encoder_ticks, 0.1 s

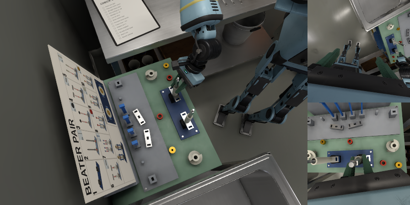R joints 86 101 -110 131 36 -59 90, 293 -514 911, 37 -29 -88, -63 -78 0, 22. L joints 118 0 -71 85 -74 110 -90, 360 -61 1255, 0 0 -100, 0 -100 0, 110. Torso joints 503. Base. Camera 623 -480 1629, -31 -13 -94, -34 94 -1
3032,3195,796,3538,2455,1382,3072,22,3390,2049,1241,3012,1207,3300,1026,110,503,0,0,2048

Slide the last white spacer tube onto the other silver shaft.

3031,3195,795,3535,2459,1387,3070,0,3391,2048,1241,3010,1206,3300,1026,110,503,0,0,2048
